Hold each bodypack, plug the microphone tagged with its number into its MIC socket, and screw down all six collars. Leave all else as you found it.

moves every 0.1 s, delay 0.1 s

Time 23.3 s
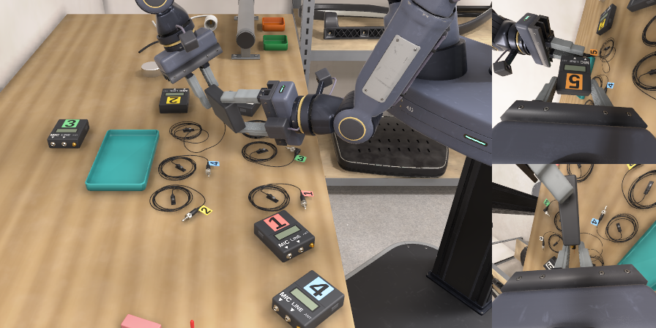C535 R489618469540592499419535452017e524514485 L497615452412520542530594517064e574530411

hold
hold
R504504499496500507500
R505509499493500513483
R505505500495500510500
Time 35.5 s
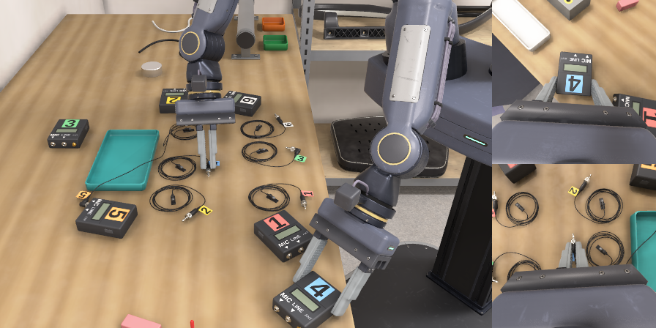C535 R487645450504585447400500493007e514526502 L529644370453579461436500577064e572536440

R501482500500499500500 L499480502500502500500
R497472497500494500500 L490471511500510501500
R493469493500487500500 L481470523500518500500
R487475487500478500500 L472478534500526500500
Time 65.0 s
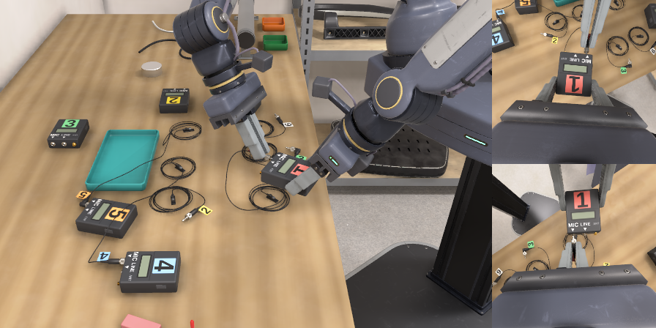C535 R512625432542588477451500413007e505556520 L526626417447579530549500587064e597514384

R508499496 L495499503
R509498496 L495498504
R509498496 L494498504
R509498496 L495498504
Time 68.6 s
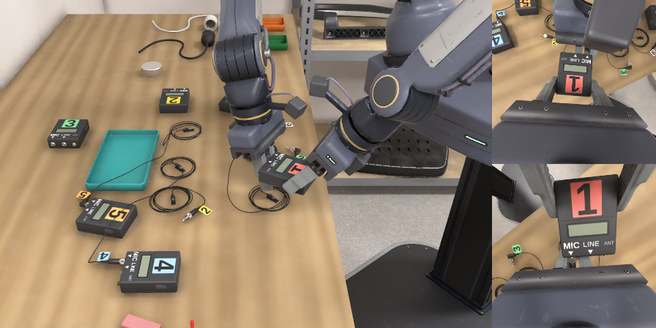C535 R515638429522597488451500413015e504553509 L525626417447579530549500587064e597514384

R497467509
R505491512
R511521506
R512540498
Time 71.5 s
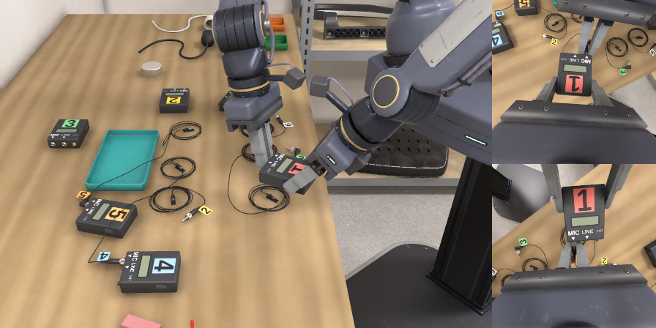C535 R513629431518597482451494413009e506547515 L525626418447579531550500587064e596514384

R502499501501500499500
R502500502507499496500
R502500502513499493500
R502499502516499491500
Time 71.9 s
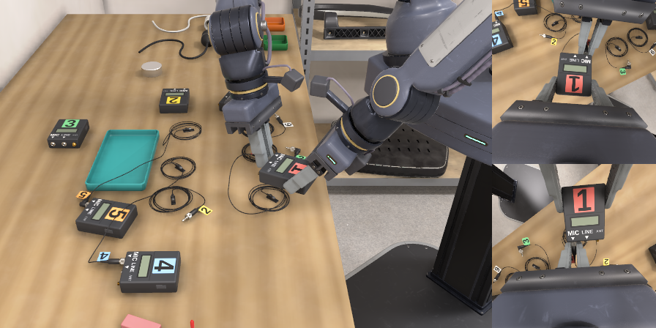C535 R513629431524597492451505413009e505548510 L525626418447579531550500587064e596514384

R503499502516499491500
R503499502515499492500
R503499502514499492500
R502499501509499495500
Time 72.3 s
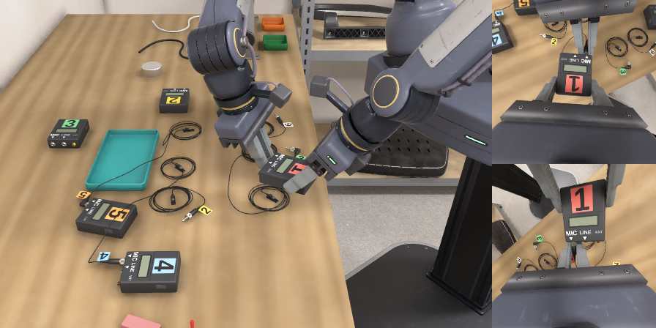C535 R514629432536592513454530416010e505551498 L525626418447579531550499587064e596514384

R502499501504499498510
hold
hold
hold
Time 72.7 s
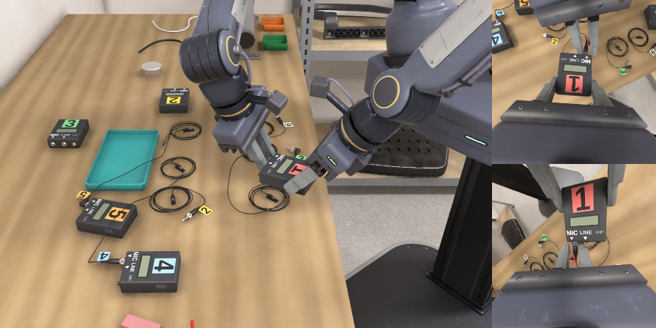C535 R514629432538591517456534417020e505552496 L525626417447579530549500587064e597514384

hold
hold
R495490499
R490481499500502501500 L503499500500500500500
R485479504498513501500 L510499496499499498500
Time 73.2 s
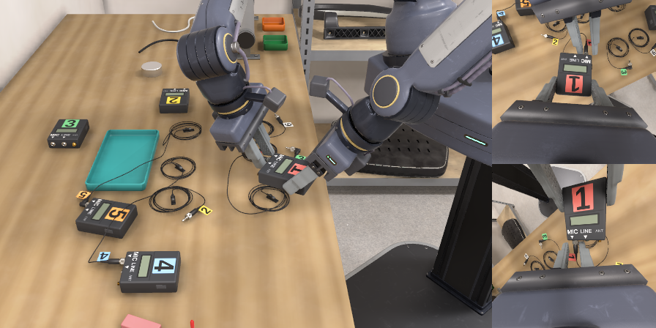C535 R511625432538591516455534417020e505550496 L525626417447579530549500587064e597514384

R484484509497523500540 L515499492498498495500
R487491511497523500540 L512499492496497492500
R492497509498519501540 L506499494494497488500
R494500508498518501540 L503499495493496486500e483491574
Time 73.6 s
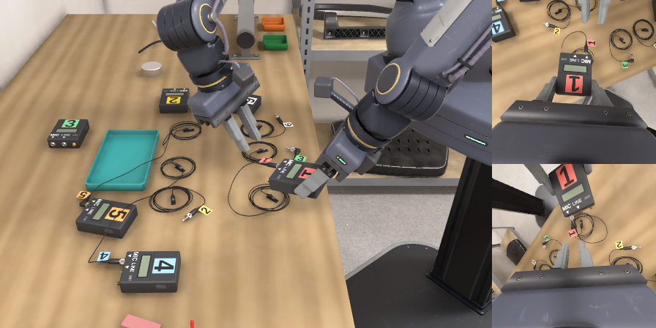C535 R506621436540592500431530435026e506546507 L530626414456586524546498589064e594506403

R495501508497517500540 L503498495493495486500
R493501510497522500540 L503500491492493483500
R489501514496531501529 L503500487489489476500
R486501517495536501500 L501505484491483483500
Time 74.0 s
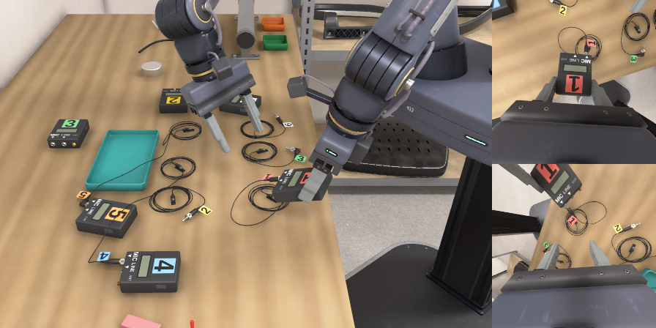C535 R502622440536592483412527462069e508543520 L531626410481598510536498593064e587511433

R486501518495537502500 L495513482497478501500
R489501513497530502500 L494516484502481511500
R493500508498518501500 L497509491502490511500
R496500505499510501500 L498504497501496509500
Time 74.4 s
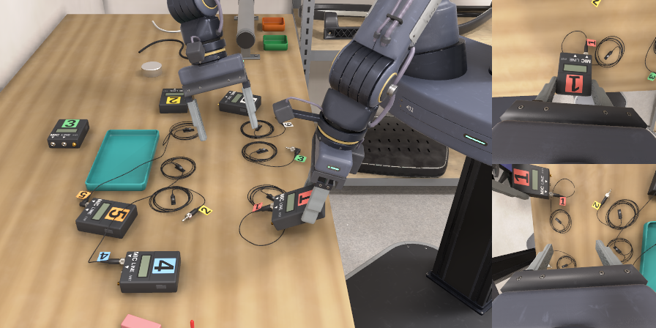C535 R497622446523591466403524499084e513539531 L528631405474597503512500599064e584514434

R497500506500509501500 L498503499501498509500
R498500505500508501500 L499502498501498508500
R497499504499508501500 L499502498501498508500
R497499504499508501500 L500503499501498508500
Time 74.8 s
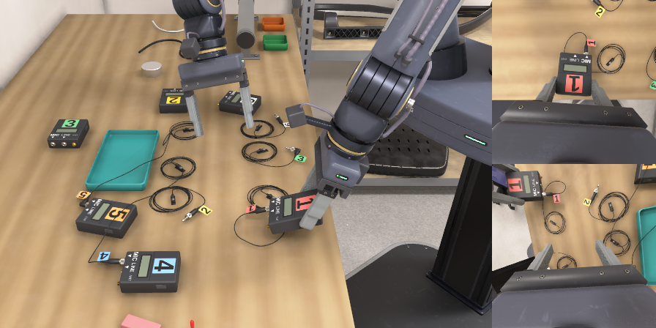C535 R495623448517591462404523513084e515536535 L527633404461592503509501600064e586511419

R497500504500509501500 L502507499501498507500
R497500504500509501500 L500504499501498507500
R496500507499512502500 L499503497500498509500e521528408
R494500510499516502500 L498501496500497512500
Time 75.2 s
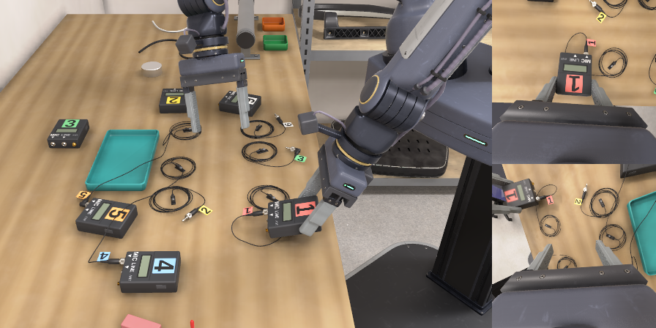C535 R493623450509591459406522527084e518532537 L527636403452588501505501600064e592517387

R492500511499519502500 L495501497501497514500
R491500511499520503500 L495503498502497514500
R488501516499526504500 L497508500502498511500
R485501520499532504500 L499513500501498506500
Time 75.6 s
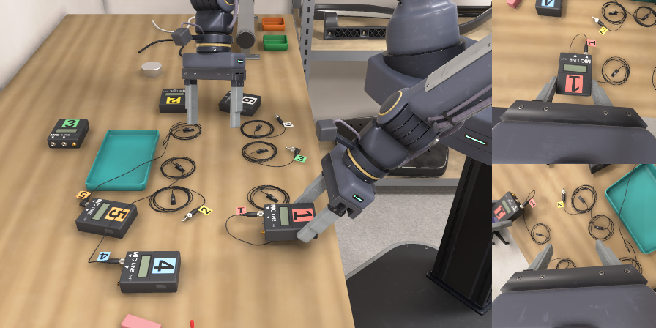C535 R489624455495590457416519551084e521527537 L525637402438578500501501600064e597530368

R487501519499530504500 L500513500500499503500
R489501516500526503500 L501511500500500501500
R490501514500523503500 L502509500
R492500514500520502500 L502506500
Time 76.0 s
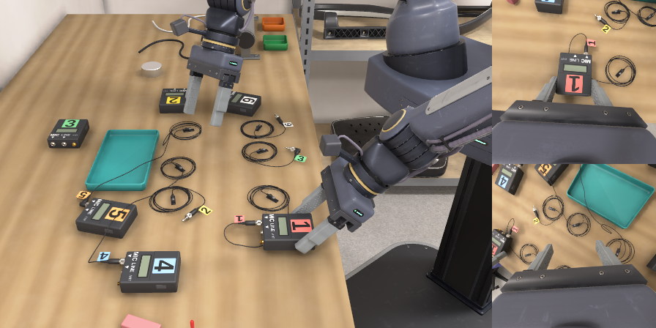C535 R483625462473589463444516581084e527514528 L525643402435576500499500600064e598540362

R494499512501517502500 L501502500
R495501511501515502500
R495500509501514502500
R494500511502514501500e510493452
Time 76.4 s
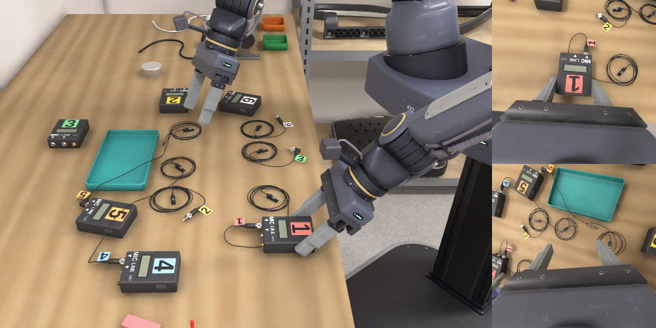C535 R480625468462588472467515593084e532503503 L525644402435576500500500600064e598542361

R494499512502515501500
R491501517502522502500
R488501523503531504500
R486500527504535505500
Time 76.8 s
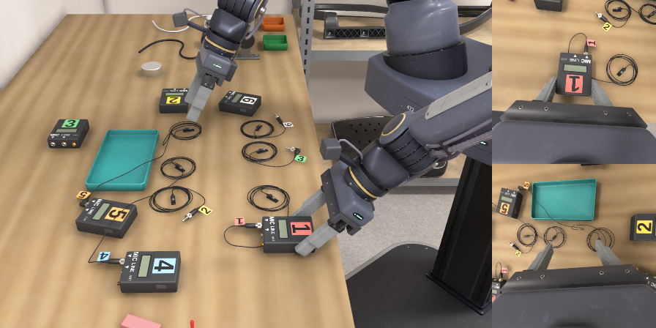C535 R476626475453588489499512599084e537504480 L525644402435576500500500600064e598542361

R486500529504537504500
R487502529504538503500
R488503529505539502500e497518476
R490502529505539501500e487515495
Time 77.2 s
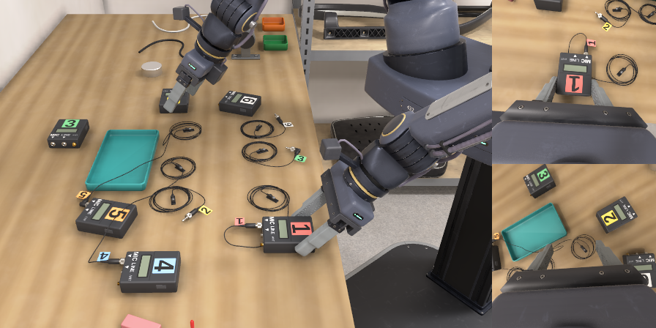C535 R470626486452585522551507585084e539511464 L525644402435576500500500600064e598542361

R491502529505538501500e479513509
R492502528505538500500e474515515
R492502527505537499500e470518520
R493501526505537499500e468521525
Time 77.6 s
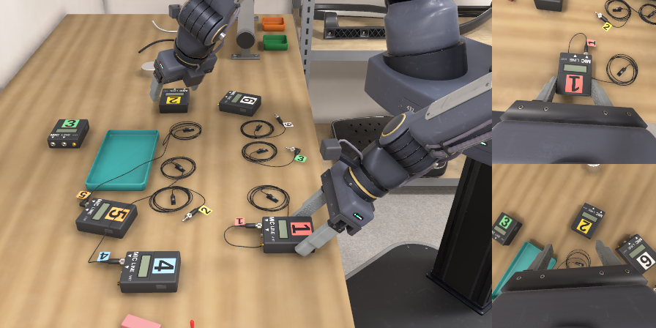C535 R466627497469583547586503551084e532515468 L525644402435576500500500600064e598542361

R495501524505535499500e469524526
R497501518504527499500e476521522
R498500512502518499500e483516517
R500499507501509500500e491509510
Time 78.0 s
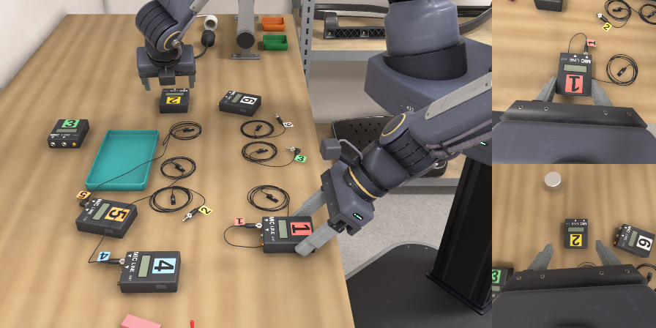C535 R463628506497579561600500505084e519525480 L525644402435576500500500600064e598542361

R501499503
hold
R501499500500500500500
hold
L501499500500500500500
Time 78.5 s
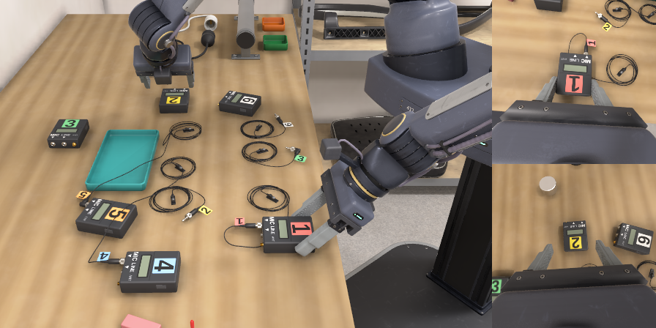C535 R463628507499579561600500502084e518525481 L525644402435576500500500600064e598542361

hold
R501499500
hold
L501499500500500500519
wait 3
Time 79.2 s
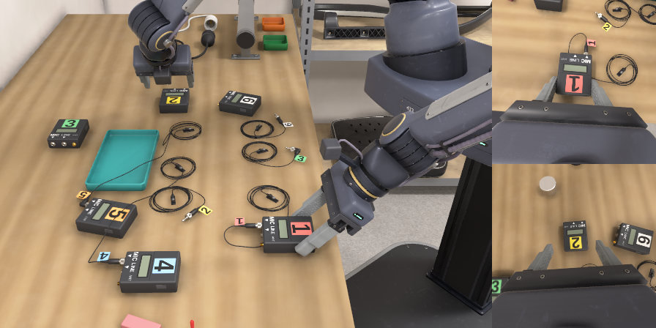C535 R463628507499579561600500503084e518525481 L525644402435576500500500600073e598542361

hold
R501500501 L503493501
R501501501 L505483501
R501503501 L496476505500494499500
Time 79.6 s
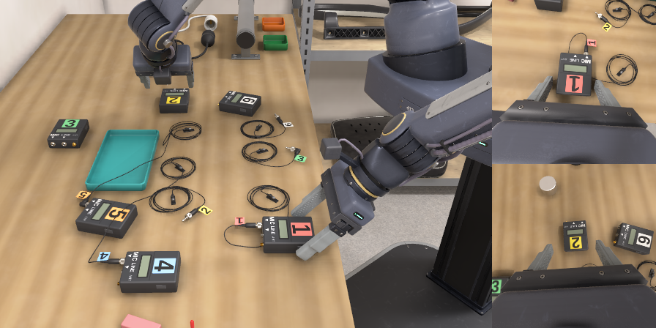C535 R463628507499579561600500503084e518525481 L525642402435576500500500600083e599539362

R501504502 L481474512500484497460
R500506503 L466481520500475496460
R500507504 L456491525501470495460
R501507503 L452498527502467495500
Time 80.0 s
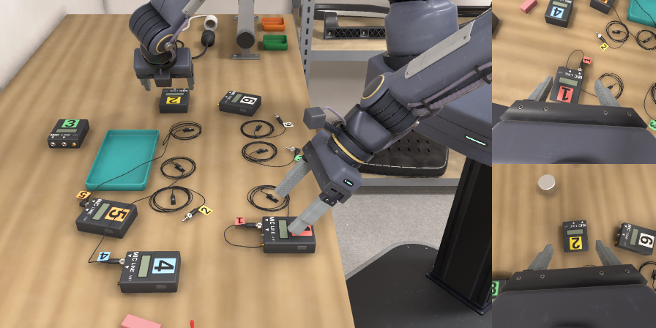C535 R463631508499579561600500503084e517527481 L515633408441579483473500596082e585532381

R501507502 L453499528502467495460
R502506501 L457500527502469496460
R501505501 L462500524503473497470
R501503502 L468501520503477498500
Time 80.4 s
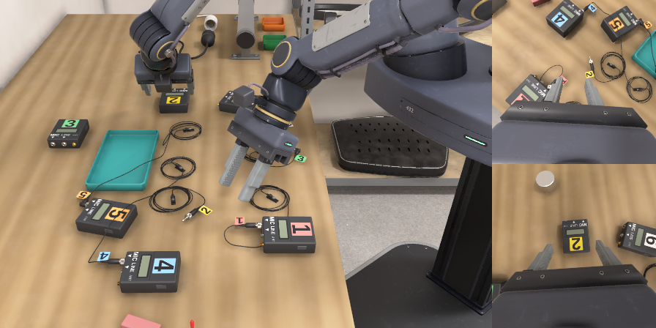C535 R463634509499579561600500503084e516529481 L495633419460583462432500573043e570543403

R501502501 L477509511502484498500
R502502501 L486518502501492499500
R502501500 L494514496
hold
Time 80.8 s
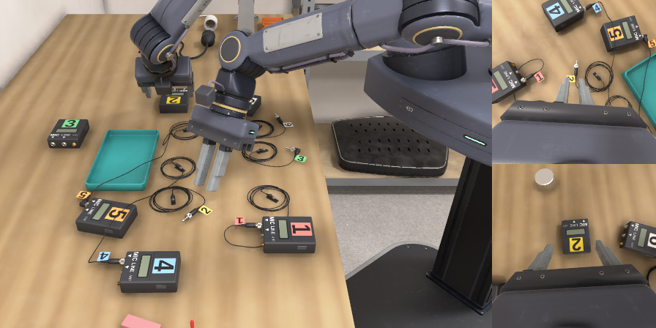C535 R463635509499579561600500503084e515530481 L486638423471586457419501558017e565555413

hold
hold
hold
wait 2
R502504503501500501500 L497503494
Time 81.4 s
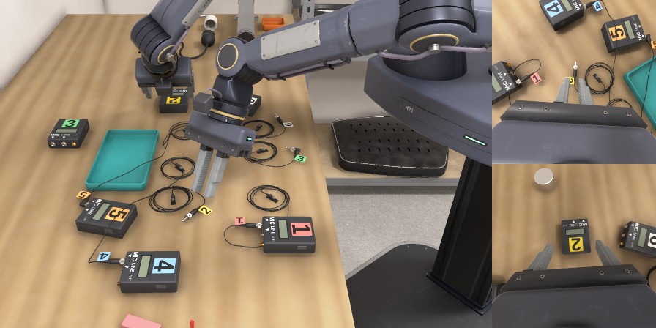C535 R463636509499579561600500503084e515530481 L485639423470585457419500558017e565555413

R503510506 L493507488499499501500
R503513506 L492510487
R502512505500501500500 L495509491
R502512504 L497509494
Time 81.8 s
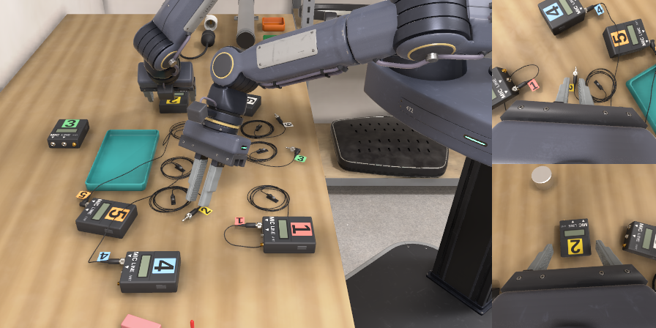C535 R463640511498578562600500502084e514534480 L482642418470585456418500557017e565560413

R502511502 L498508496
R501506501 L500504498
hold
hold
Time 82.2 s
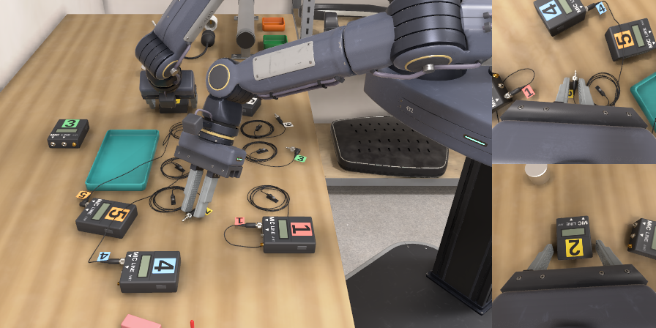C535 R463644512499578562600500502084e513536480 L481645417469585456418500558017e565562413

R501498500500500500460 L501500500500500500483
R501499500500500500460
R501499499500500500460
hold
R502498500500500500460 L502500499
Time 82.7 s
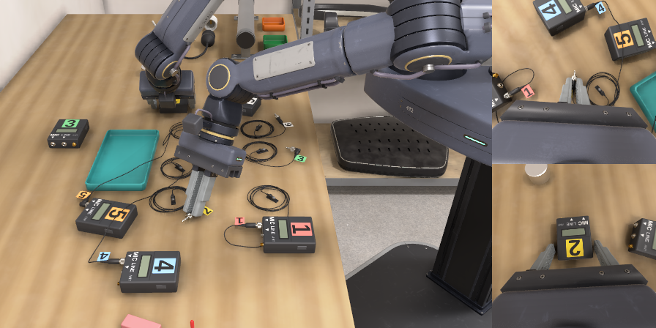C535 R463644512499579562600500502070e512536480 L481645417469585456418500558007e565562414

R502499500500500501490
R501499500500500501490
R501499500500500500490
R501499500
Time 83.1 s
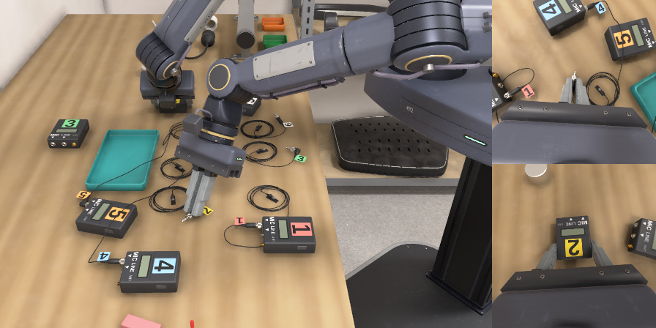C535 R463644512499578562600500502064e513536480 L481645417469585456418500558007e565562414

hold
hold
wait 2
R501487500 L502489499
R502476498500498500500 L502477499500502500500
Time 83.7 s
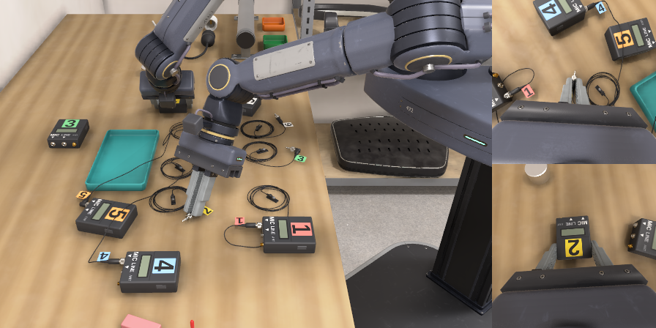C535 R463643512499579562600500502064e513535481 L481644417470585456418500558007e565561413

R506471491501487499500 L501471500499513500500
R511475483501475497500 L501474500498525498500
R513483477502467496500 L502483499497532497500
R515491474502463496500 L502490500497536498500
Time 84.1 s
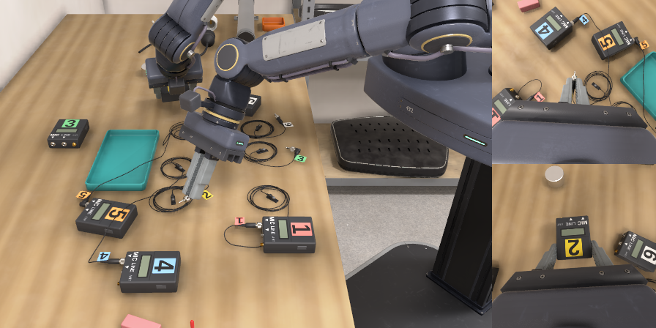C535 R467633506482578560594496534064e521522478 L481633417459584465440504580007e568550404

R516496473502462496500e524482478 L502494501496538498500
R516496471503461496500e525485474 L502494501496539498500
R516496471504462497500e527489471 L503495501496538499500
R516496472504463498500e531496461 L503495501496537500500
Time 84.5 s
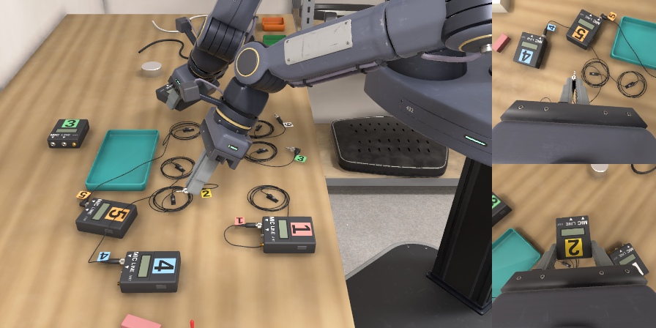C535 R473632494456578544560489579064e532515468 L482631417448584487493511599007e573547390

R515497476504468498500e526498469 L503495501496533501500
R514497481503475498500e507492502 L503495501497526501500
R512498483503477499500e493487527 L503497502498524501500
R512497479503472499500e490487534 L503496502497528501500
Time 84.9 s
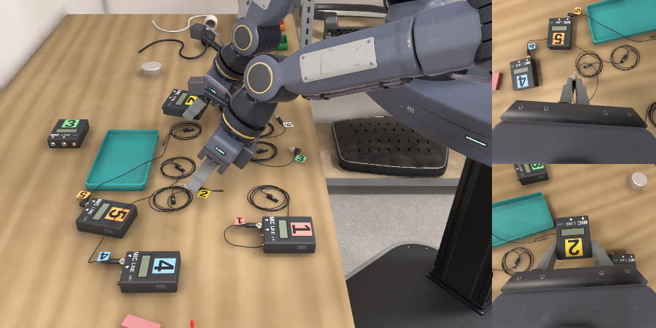C535 R478631486444578529527484595064e538513462 L482630418445583503530516594007e577548383

R515496473504465500500e488489538 L504496501496534502500
R517495470504462501500e487492538 L505495501497537503500
R519495468504461501500e490495532 L506495500497539504500
R520496468504461502500e493498525 L507495501497539504500
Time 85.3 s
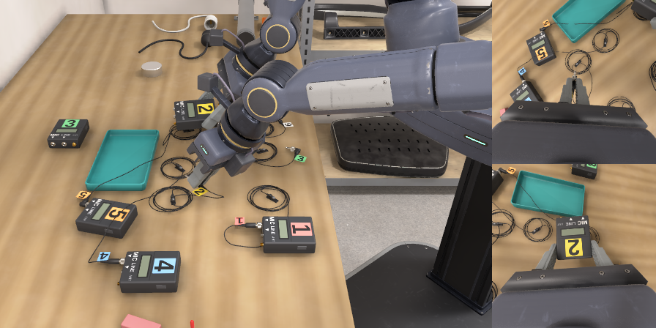C535 R485630472436577498470478593064e533507481 L484628418452582529575522562007e583561371

R520496469504461503500e494499521 L507494501498539505500
R521496470504460503500e494500520 L507494501498540505500
R521496470503461503500e493500520 L508495501499538505500
R522496471503462504500e494502519 L508495502499536505500
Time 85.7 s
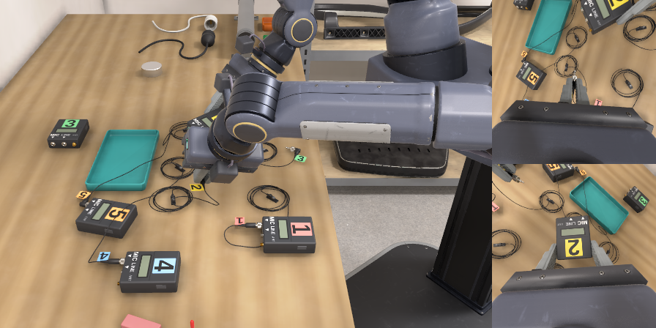C535 R493628461442576470430472566064e531507487 L486626418467581548594528518007e583570371

R522496472502463504500e494502519 L508495501500535505500
R515497475501473503500e496503511 L508496508500525503500
R506498476501483502500e497503500 L509498516499513502500
R502499483e499502495 L507499515499504501500
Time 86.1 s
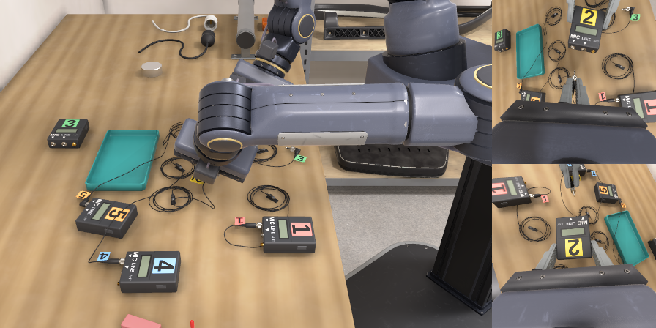C535 R500628448458574448409467526064e529507494 L490625422486580559591533477007e576574380

R501498492500498501500e499501497
Re499501500
hold
R501499501
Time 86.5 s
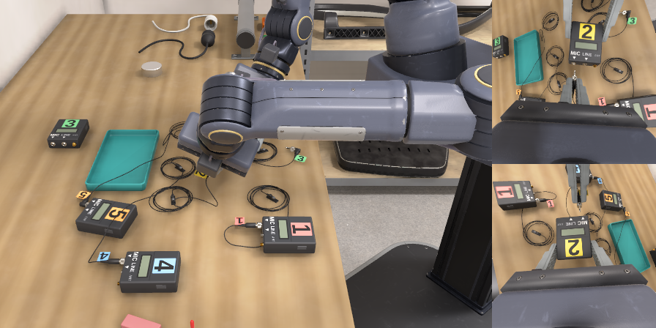C535 R500627446459574447409466524064e529507493 L490625424486580559591534476007e577574379

L501499500
hold
hold
R501499499 L501498502498500501500
R501499498500499500500 L500498503496500502500
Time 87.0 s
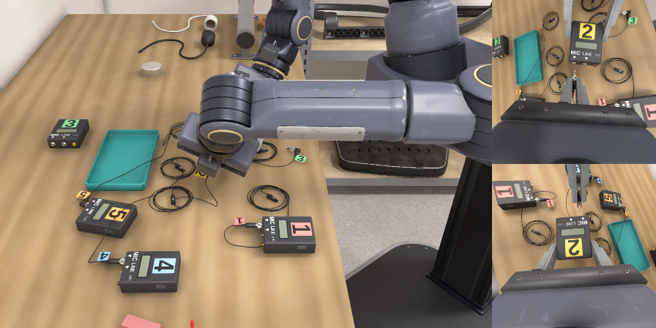C535 R500627446459574447409466524064e529507493 L490625424486580558591534476007e577573380

R500499498 L500498503495499502500
R500499498 L500498502496499501500
R501499497 L501498503
R501498496 L502499504
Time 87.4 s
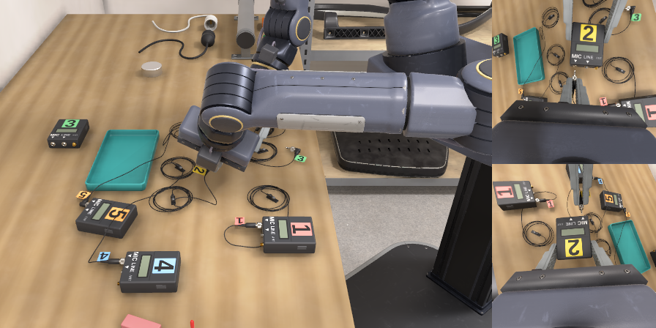C535 R500628445459574447409466523064e529507493 L490624425484583554591534475007e577572379

R500498497 L503499503
R500498497 L503499503
R500499497 L502499503
hold
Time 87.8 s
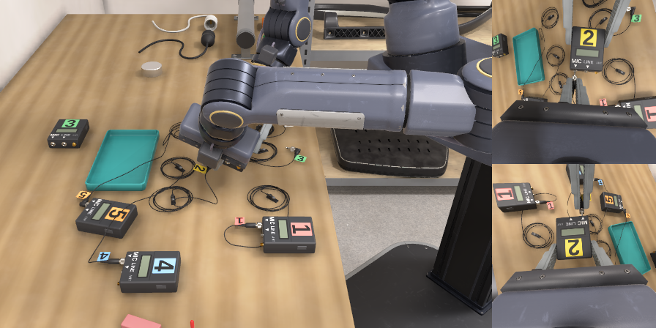C535 R500627444459574447409466523064e529507492 L490624426484583553591534475007e577571379

hold
hold
R501499496 L503498504
R500499494 L504498507
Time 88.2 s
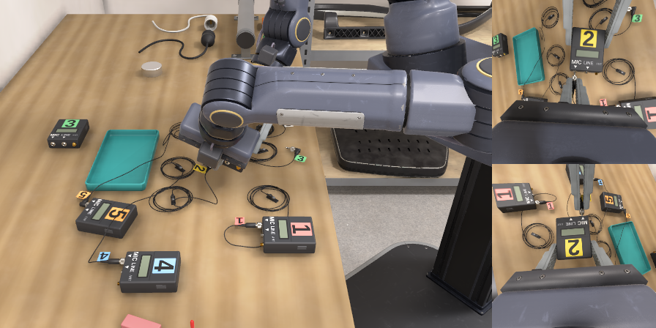C535 R500627444459574447409466523064e529508492 L490624426483583553591534475007e577571379

R500499493 L503499507
R499498492 L504498509
R499498491 L504498511
L505498512
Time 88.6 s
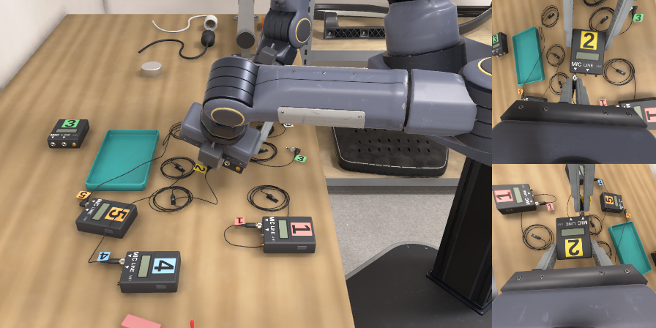C535 R500627443459575448409467524064e529507491 L490625426483584551591534475007e577571379

R499499492
hold
hold
hold
R500499497 L503498506
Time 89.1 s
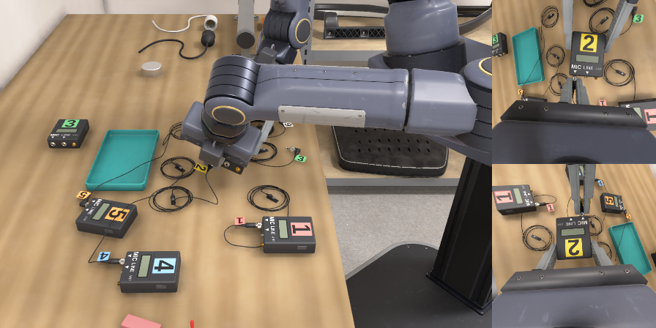C535 R499628443459575448409467524064e529507491 L490625427483584551591534475007e577571379

R500499499 L502498502
R501499500 L501498501
L501498500501501500510
R502499500 L501499499500500500508
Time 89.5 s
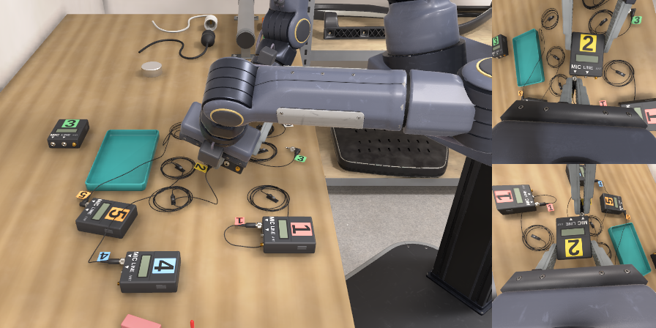C535 R499627443459574447409466523064e529508491 L490624427484583553591534475007e576571379

hold
hold
hold
L501502501495498502500
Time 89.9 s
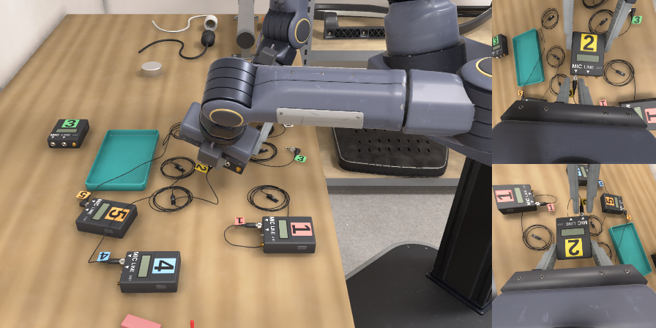C535 R500628443459574447409466523064e529508491 L490624426484583553591534475015e576571379

L501505502489496504500
R501498500 L501505502486495504500
L500505501486495504500
L500502501491497503500
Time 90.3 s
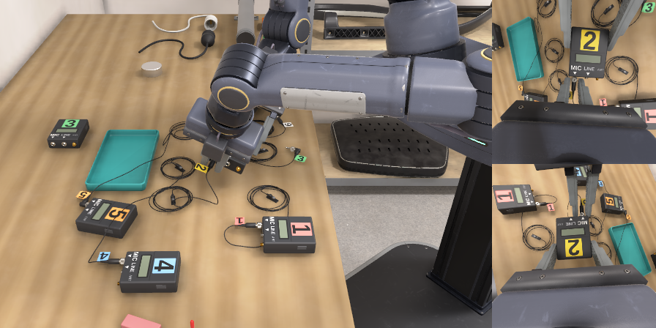C535 R499627443459574447409466523064e529508492 L490627427477590538591534475015e577567378

hold
hold
hold
hold
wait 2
